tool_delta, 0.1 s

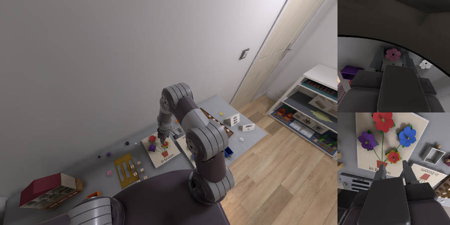R -24 757 398, 0 100 -1, 48 1 88, 49. L -695 854 -218, 0 100 0, -61 0 79, 53. Base. Head -17 50. Camera 868, 0 76 65, 100 0 0

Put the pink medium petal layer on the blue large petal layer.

R500500500 L500500500500500500482 B500500500 E501500
